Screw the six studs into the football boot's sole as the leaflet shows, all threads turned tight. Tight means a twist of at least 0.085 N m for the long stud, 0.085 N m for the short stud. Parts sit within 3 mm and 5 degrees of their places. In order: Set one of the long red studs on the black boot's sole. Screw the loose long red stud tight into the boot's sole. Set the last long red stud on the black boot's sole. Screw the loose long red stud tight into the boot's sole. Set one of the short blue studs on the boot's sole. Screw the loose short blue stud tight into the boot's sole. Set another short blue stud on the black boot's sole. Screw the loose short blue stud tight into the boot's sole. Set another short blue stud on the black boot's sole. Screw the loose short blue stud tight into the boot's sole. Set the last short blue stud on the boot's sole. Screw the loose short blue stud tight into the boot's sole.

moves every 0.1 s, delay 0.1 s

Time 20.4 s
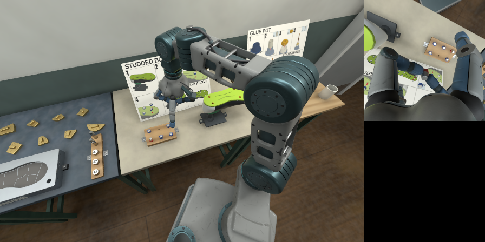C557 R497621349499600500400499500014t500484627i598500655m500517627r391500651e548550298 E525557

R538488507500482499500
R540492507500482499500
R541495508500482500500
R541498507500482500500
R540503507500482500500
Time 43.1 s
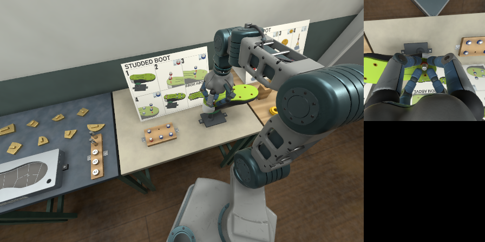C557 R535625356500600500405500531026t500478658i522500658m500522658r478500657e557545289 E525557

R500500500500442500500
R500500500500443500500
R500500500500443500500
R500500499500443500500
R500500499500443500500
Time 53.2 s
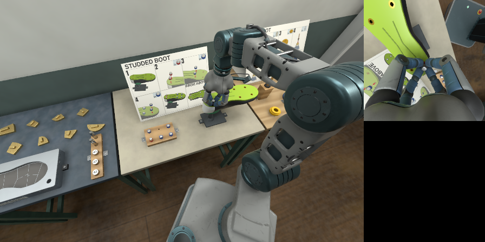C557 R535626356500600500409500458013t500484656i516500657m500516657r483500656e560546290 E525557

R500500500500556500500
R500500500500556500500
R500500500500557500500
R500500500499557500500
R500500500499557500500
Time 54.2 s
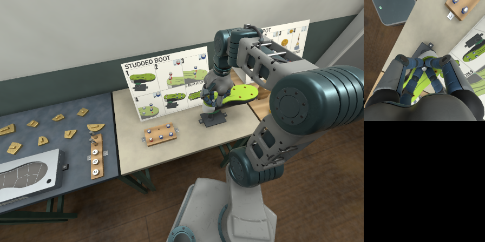C557 R534626356500600500504500600013t500484656i516500657m500516657r483500656e551545288 E525557

R500500500500556500500
R500500499500556500500
R500500499500557500500
R500500500500557500500
R500500500500557500500
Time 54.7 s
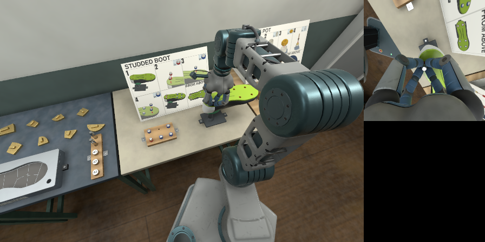C557 R535626356500600500587500548013t500484656i516500657m500516657r483500656e546545286 E525557

R500500499500556500500
R500500499500556500500
R500501500500557500500
R500501500500557500500
R500501500500553500500
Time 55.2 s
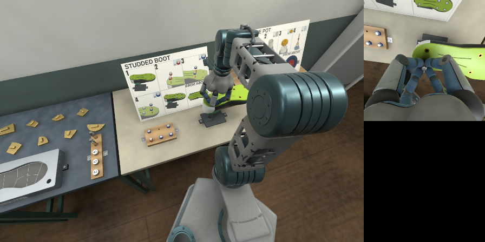C557 R535626356500600500587500451013t500484656i516500657m500516657r483500656e540545286 E525557

R500501500500547500500
R500501500500539500500r516500492
R500501500500533500500
R500501500500526500500
R500501500500521500500
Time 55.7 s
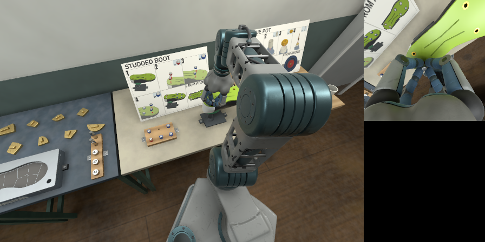C557 R535626356500600500531500405013t500484656i516500657m500516657r483500657e536545286 E525557

R500501500500514500500
hold
Rr517500491
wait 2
R500500500t500506498i488500494m500488494r512500494
R500498500t500502499i496500498m500496498r504500498
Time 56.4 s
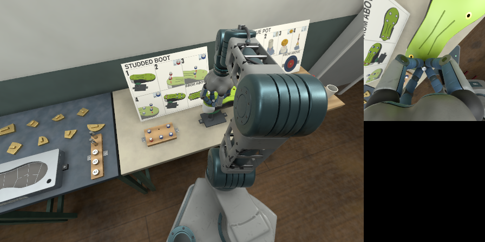C557 R535626356500600500515500401012t500484656i516500657m500516657r483500657e535545285 E525557

R500494500t500499500i501500500m500501500r499500500
R500489500
R500485500t500497500i503500500m500504500r496500500
R500482500t500490501i511500501m500511501r490500501
R500487500t500489501i512500501m500512501r489500501
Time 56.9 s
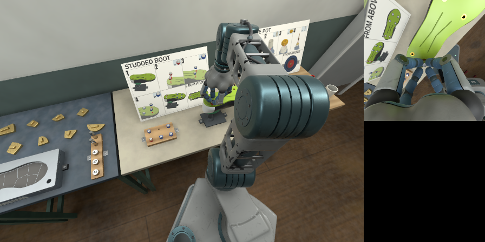C557 R535620356500600500515500401019t500481656i519500657m500519657r480500657e535545284 E525557

Rt500490501r491500501
Rm500506500
hold
Rr499500500
Rt500496501i506500501m500504501r494500502
Rt500481505i528500505m500519505r480500505
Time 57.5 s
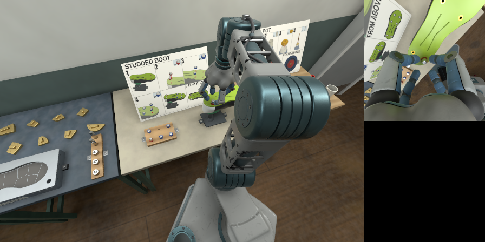C557 R535619356500600500515500401039t500471657i529500658m500529657r471500658e535545284 E525557

Rt500460506i558500501m500541506r436500499
Rt500446501i580500486m500554501r424500489
Rt500457496i564500482m500549495r432500482
Rt500472494r460500482
Ri516500490r481500488
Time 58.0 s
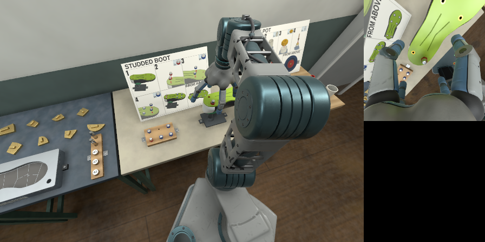C557 R535619356500600500515500401151t500414660i607500650m500584660r394500651e535545284 E525557

Ri511500492r487500490
Ri509500493
R495501498500495500500t500512500i507500494m500488500r494500495
R487503495500487500500
R476505491500477500500m500488500
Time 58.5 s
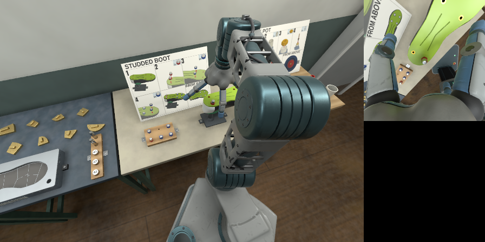C557 R533619355500600500520500402156t500413658i623500639m500588658r376500639e535545283 E525557

R467507488500469500500t500510499m500489499
R460509485500461500500t500511500m500489500
R454512482500454500500t500511500m500488500
R451514481500450500500t500511500m500488500
R449516481500449500500t500511500m500488500
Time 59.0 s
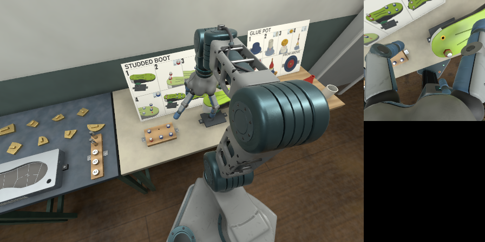C557 R514624348500600500577500436122t500429658i624500638m500571658r376500638e532545279 E525557

R450517481500450500500t500511500m500488500
R451519481499450501500t500511500m500488500
R452521481499449501500t500511500m500488500
R452523482500449501500t500512500m500488500
R454526482500450501500t500512494m500488494
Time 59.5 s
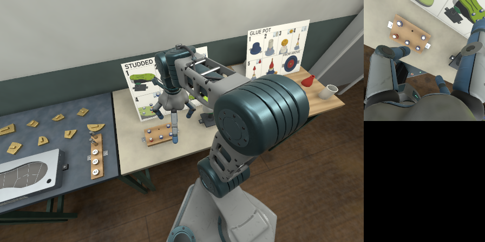C557 R488634338501600500597499523088t500446658i624500638m500554658r376500638e525545283 E525557

R456530483500450501500t500512485m500488486
R460534485500450501500t500511479m500489481
R465537486500452501500t500512476m500487475
R473537490500459501500t500511483m500489481
R482534494500469501500t500511491m500490488
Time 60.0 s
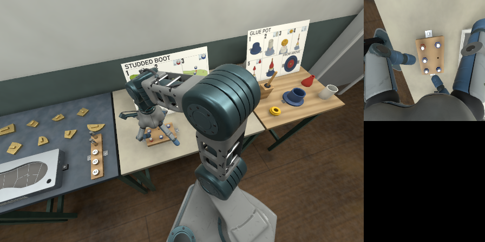C557 R467651330501600500543500590050t500466633i624500638m500535636r376500638e512549291 E525557

R490528497500481501500t500509497m500491495
R497520498501492501500t500502498m500497497
R500512499t500503498i497500503m500495497r504500503
Rt500501499i500500499m500499499r501500500
R500501501t500503499i498500501m500497499r502500502
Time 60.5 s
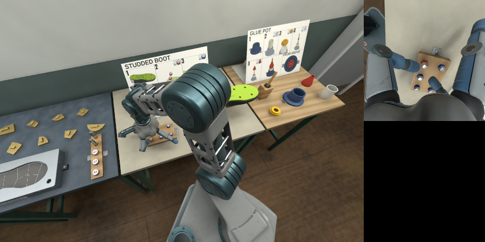C557 R463663328500600500520500598031t500475627i623500639m500525626r378500640e507551294 E525557

Ri496500504r506500505
Rt500499501i501500499m500501501r498500498
R500501500t500500501i501500499m500499500r499500499
R500506500i503500497m500500501r496500496
R500513500t500502499i499500501m500497499r501500501
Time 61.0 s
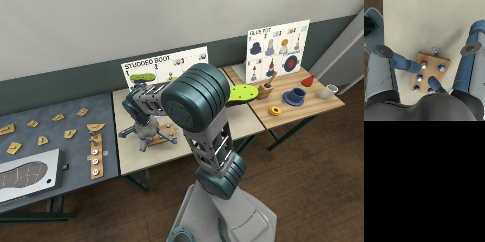C557 R463663329500600500521500598029t500476627i622500640m500524626r378500640e506551295 E525557

R500516500t500500501i502500499m500500501r498500498
R501516500
R501513500t500499501r498500498
R501510500
R500506500
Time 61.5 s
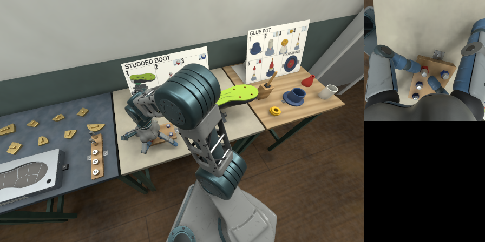C557 R463671329500600500521500598028t500477628i624500638m500523627r376500638e503554297 E525557

R500504500
hold
R500502500
Rt500504501m500496501
hold
Rt500504501m500496501
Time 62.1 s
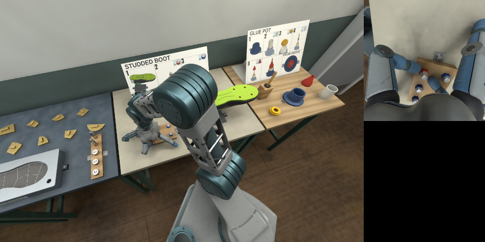C557 R463672329500600500521500598024t500479627i624500638m500522627r376500638e502554298 E525557

Rt500504501m500496501
Rt500504501m500496501
Rt500504501m500496501
Rt500499500m500500499r500500501
Rt500500498i497500502m500498497r502500502
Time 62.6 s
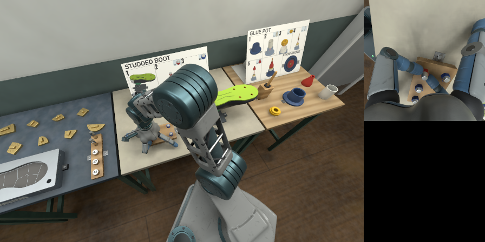C557 R463672329500600501521500598014t500484628i624500638m500517628r376500638e502554298 E525557

Rt500501498i493500506m500497497r506500505
Rr507500506
Ri493500505r507500505
Ri493500505r507500505
Ri493500505r507500505
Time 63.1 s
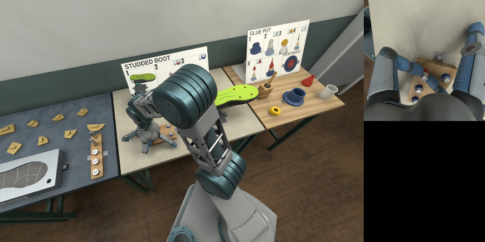C557 R463672329500600500521500598014t500484626i616500645m500517626r383500644e502554298 E525557

Ri493500505r507500505
R501500500i493500505r507500505
R501498500
R500495500i493500505r507500505
R500492500i493500505r507500505
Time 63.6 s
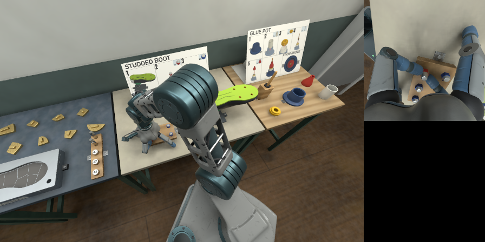C557 R463671329500600500521500598014t500484626i609500650m500517626r390500649e503554297 E525557

R500486500i493500504m500498499r507500504
R501477500t500501500i498500501m500499500
R503467501500497500500i503500498r500500499
R505459502499493500500r496500497
R507454503499488500500i504500497r495500497
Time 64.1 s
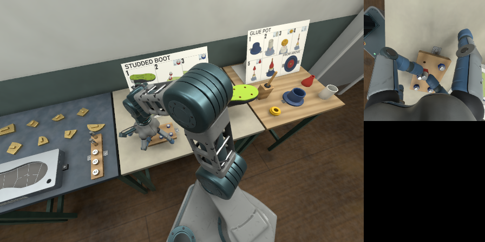C557 R464657329500600500516500599015t500483627i606500651m500517627r395500652e510550293 E525557

R509453503500484499500t500501499i501500499m500498498
R512453502500481499500i499500500m500497498r500500501
R515454500500480499500t500502498i496500502m500497497r503500502
R519455498499480500500i494500503r506500504
R522457496499481500500i494500504
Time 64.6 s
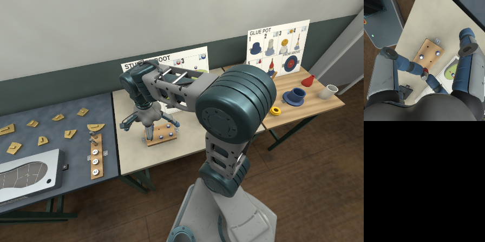C557 R471633329499600500484499599014t500484627i605500652m500517627r395500652e524546285 E525557

R525460494500481499500i494500503m500497498r506500503
R528462491500480499500
R531464488499480499500i496500502
R533466487499481499500r503500501
R535469488499481499500
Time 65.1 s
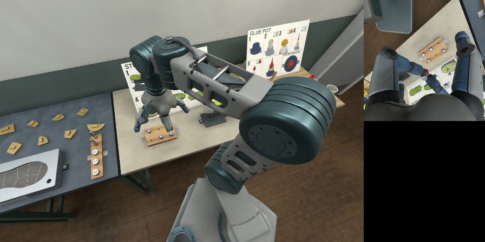C557 R486613325499600500451499587014t500484627i598500656m500517627r401500655e541545277 E525557

R536471490500480499500
R539472496500480499500
R540474503499481499500
R539478513499481499500
R536483524499480499500
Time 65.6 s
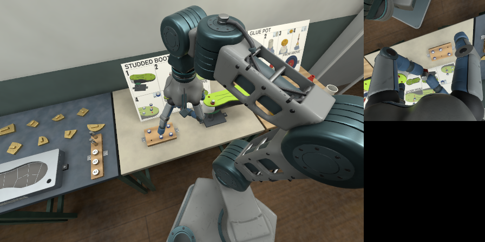C557 R505600325499600501424499565014t500484627i597500656m500517627r403500656e554547272 E525557

R531489533499480499500
R526494540500481499500
R522499544500481500500
R520503545500481500500
R519509545501480500500
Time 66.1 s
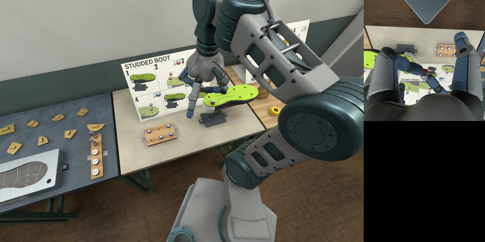C557 R519597344500600499406500535014t500484627i597500656m500517627r403500656e553545283 E525557

R519515544501480500500
R520521539501481500500
R519528534501481500500
R517535526501481501500
R515542517501481500500
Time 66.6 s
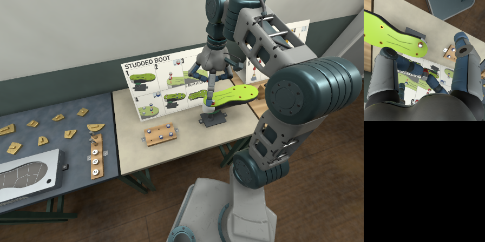C557 R528609363500600499400500501014t500484627i597500656m500517627r403500656e554547296 E525557

R511542510501484500500
R506537505501490500500
R502529502
R501520500
R501511500
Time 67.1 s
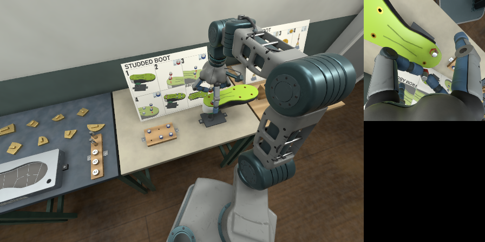C557 R531626366500600499401500485014t500484627i597500656m500517627r403500656e556548299 E525557

R500504500t500502499
Rt500501500i504500498m500499500r496500498
Ri508500496r492500496
Ri510500494r490500495
R500501500i509500495m500498499r491500495
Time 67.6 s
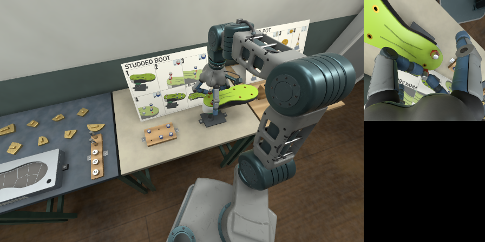C557 R531627366500600500401500485015t500484627i603500653m500517628r397500653e556548299 E525557

R500505499
R500510499i504500497r496500497
R500511500
R500509500
R500506500
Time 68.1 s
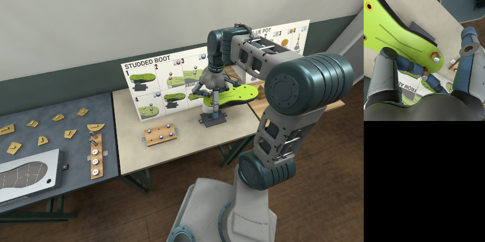C557 R531631366500600500401500485015t500484627i610500649m500517628r390500649e555548300 E525557

R500504500
R500504500
R500503500500502500500i501500500r499500500
R500502499500512500500m500499499
R500502500500524500500
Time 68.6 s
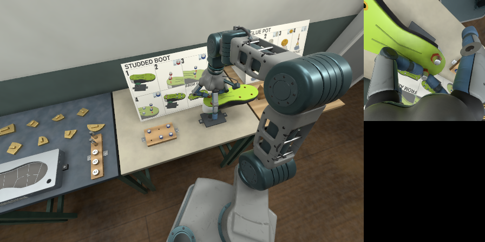C557 R531633366500600500400500492014t500483627i611500648m500516627r389500648e555548300 E525557

R500501500500530500500t500502498i498500501r502500501
R500501500500529500500i496500503m500498499r504500503
R500501500500519500500i494500504r506500504
Ri493500504m500497499r507500504
hold
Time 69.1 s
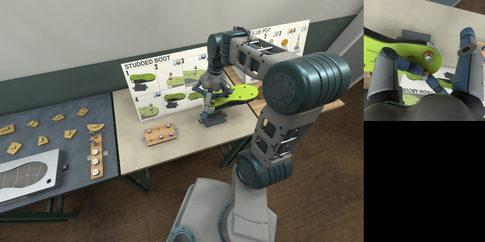C557 R531633366500600500404500529014t500484627i606500652m500516626r394500652e554548300 E525557

Ri495500503r505500503
Ri495500503r505500503
R500500500t500501499i498500501m500499499r502500501
R500499500t500501500i502500499m500501500r498500499
R500493499t500498500m500502500
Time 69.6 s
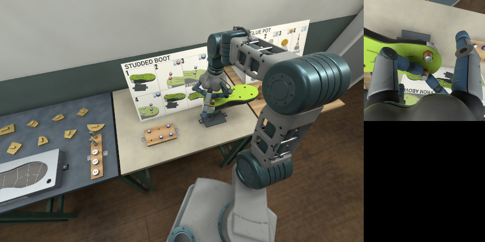C557 R531633366500600500404500529014t500483627i601500654m500517626r399500654e554548300 E525557

R500484500t500496500m500504500
R500477500t500491500i507500496m500507500r493500496
R500475500i513500492m500507501r487500492
R500477500i514500491r486500491
R500481500i512500491r488500491
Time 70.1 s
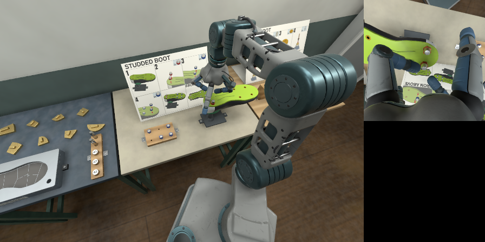C557 R531622365500600500404500529030t500475627i613500647m500524627r387500647e555547298 E525557

R500487500i508500494r492500494
Ri506500495r494500495
Ri505500495r495500495
hold
hold
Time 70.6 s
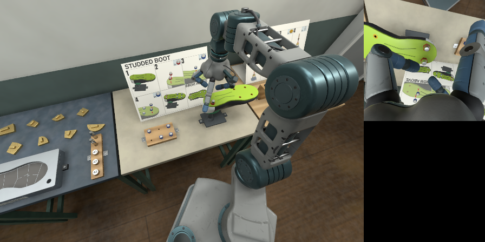C557 R531619365500600500404500529032t500474627i623500639m500525627r377500639e555547297 E525557

Rt500498504i500500499m500503504r500500499
Rt500485519i493500506m500516519r507500506
Rt500465530i482500513m500541531r518500513
Rt500444526i474500516m500556527r526500516
Rt500450513i476500514m500550515r524500514
Rm500531503
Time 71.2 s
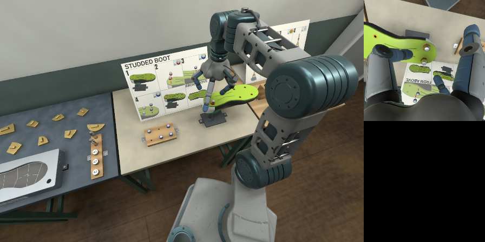C557 R531619365500600500404500529118t500430659i605500652m500567659r395500652e554547297 E525557

Rt500485498m500518498
hold
Rt500497499
R500499501500495500500t500511499i488500500m500490499r512500500
R500499501500484500500t500512500i488500500r512500500
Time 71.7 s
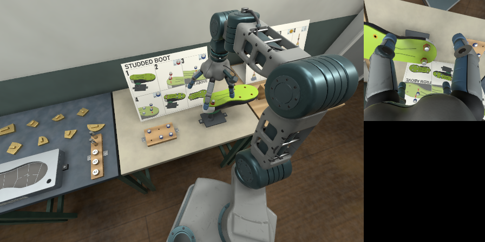C557 R531619365500600500404500528160t500407658i593500658m500593658r407500658e554547297 E525557

R500500500500476500500t500511499i489500499m500489499r511500499
R501500500500473500500t500511499i490500499m500490499r510500499
R500500500500473500500t500511500i489500500m500488500r511500500
R500500500500473500500t500513500i488500500m500488500r512500500
R500500500500473500500t500513500i488500500m500488500r512500500
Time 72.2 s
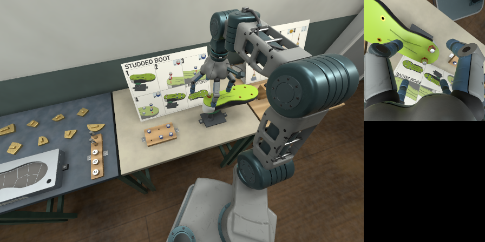C557 R531619366500600500401500485128t500427657i575500658m500574657r425500658e556547298 E525557

R501500500500474500500t500512500i489500500m500488500r511500500
R500500500500474500500t500512500i488500500m500488500r512500500
R500500500500473500500t500512500i488500500m500488500r512500500
R500499500500473500500t500512500i488500500m500488500r512500500
R500499500500473500500t500512500i488500500m500488500r512500500
